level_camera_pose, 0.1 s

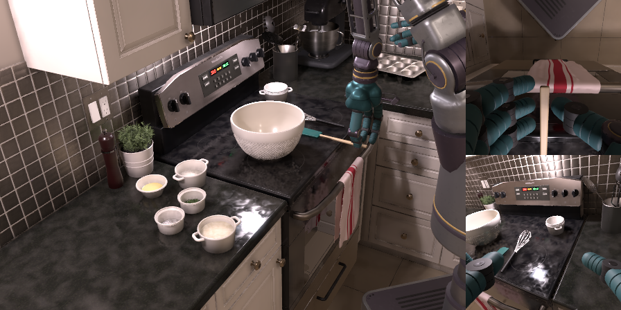R 635 644 1951, -96 28 4, 9 17 98, 122, tips 0 -77 232, 37 165 206, 0 74 234, -37 165 206. L 415 890 1598, 1 100 2, -54 2 -84, 24, tips 0 27 232, 37 -25 235, 0 -25 235, -37 -25 235. Camera 921, -3 50 86, 100 6 0
R659661738404528504509517598122t500500500i500500500m500500500r500500500 L604722649501600502446502416024t500500500i500500500m500500500r500500500

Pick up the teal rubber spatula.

Ri500501499r500501499 L604722650501600502446502416028t500502500i500498500m500498500r500498500
